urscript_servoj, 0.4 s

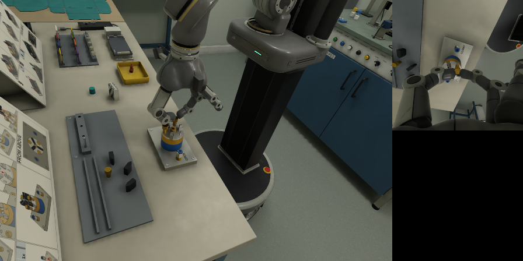R joints 15 39 47 108 -52 58 -149, 542 193 938, 0 -1 -100, -100 -8 0, 7, tips 0 -17 158, 30 124 157, 0 14 161, -30 124 158. Torso joints 775. Base. Camera 841 601 1357, -51 -55 -66, -81 56 16
servoj([0.2556, 0.6743, 0.8155, 1.8844, -0.9159, 1.0190, -2.6010])
rq_move(243)
set_thumb([0.000, -0.017, 0.158])
set_index([0.030, 0.124, 0.157])
set_middle([0.000, 0.014, 0.161])
set_ring([-0.030, 0.124, 0.158])
set_torso([0.775])
set_base([0.000, 0.000, 0.0000])

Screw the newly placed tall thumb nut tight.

servoj([0.2508, 0.6718, 0.8090, 1.8844, -0.9099, 1.0157, -2.5687])
rq_move(255)
set_thumb([0.000, -0.007, 0.153])
set_index([0.030, 0.112, 0.167])
set_middle([0.000, -0.001, 0.151])
set_ring([-0.030, 0.111, 0.168])
set_base([0.000, 0.000, -0.0003])
